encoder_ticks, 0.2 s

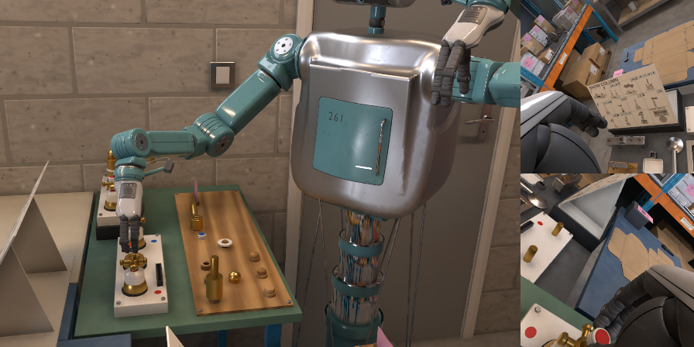R joints 43 22 -15 66 48 -72 -37, 593 -261 138, 0 0 -100, 77 64 0, 15, tips 15 31 124, 21 61 126, 4 61 125. L joints 101 65 -49 116 86 -108 46, 401 319 530, 0 0 -100, -100 0 0, 96, tips 15 12 123, 21 -106 124, 4 -106 125. Torso joints 405. Base. Camera 1289 598 696, -75 -56 -34, -61 79 3
2542,2296,1880,2803,2598,1225,1627,15,15,31,124,21,61,126,4,61,125,3202,2791,1492,3373,3023,819,2574,96,15,12,123,21,-106,124,4,-106,125,405,0,0,2048

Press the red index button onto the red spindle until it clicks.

2537,2291,1879,2784,2598,1244,1613,0,16,39,122,21,55,124,4,58,124,3202,2791,1492,3373,3023,819,2574,96,15,12,123,21,-106,124,4,-106,125,405,0,0,2048
